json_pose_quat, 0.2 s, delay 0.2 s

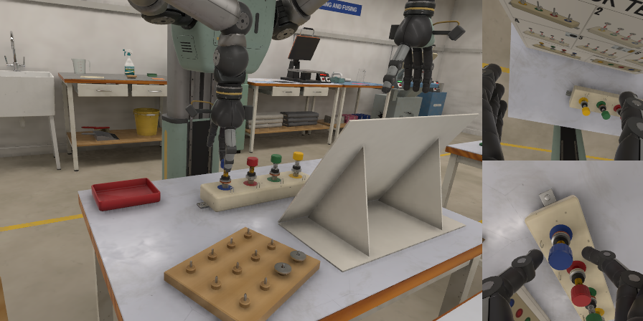R 382 -228 110, 0 1 -100, -89 46 0, 43, tips 0 -32 145, 23 104 128, 0 30 147, -23 104 128. L 620 93 312, 0 0 -100, 0 -100 0, 126, tips 0 76 145, 23 -74 147, 0 -74 147, -23 -74 147. Base. Camera 982 -713 357, -71 63 -30, 65 76 7
{"right": {"position": [0.382, -0.228, 0.110], "rotation": [0.001, -0.522, 0.853, 0.004], "gripper": 0.043, "thumb": [0.000, -0.032, 0.145], "index": [0.023, 0.104, 0.128], "middle": [0.000, 0.030, 0.147], "ring": [-0.023, 0.104, 0.128]}, "left": {"position": [0.620, 0.093, 0.312], "rotation": [0.001, -1.000, 0.000, 0.001], "gripper": 0.126, "thumb": [0.000, 0.076, 0.145], "index": [0.023, -0.074, 0.147], "middle": [0.000, -0.074, 0.147], "ring": [-0.023, -0.074, 0.147]}, "base": [0.000, 0.000, 0.000]}

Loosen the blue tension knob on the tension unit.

{"right": {"position": [0.383, -0.227, 0.111], "rotation": [-0.001, -0.109, 0.994, 0.003], "thumb": [0.000, -0.032, 0.146], "index": [0.023, 0.104, 0.129], "ring": [-0.023, 0.104, 0.129]}, "left": {"position": [0.620, 0.094, 0.312]}}
